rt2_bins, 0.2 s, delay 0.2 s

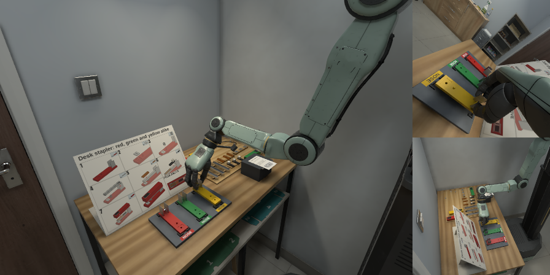R 525 152 846, 14 2 -99, -2 100 2, 19, tips 20 36 148, 31 75 150, 8 75 150, -13 51 68. Base. Camera -30 630 1383, 66 -63 -41, -70 -71 -2

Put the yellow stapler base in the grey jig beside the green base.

0 127 128 126 128 128 128 246 128 128 128 128 128 128 128 128 128 128 128 128 128 128 128
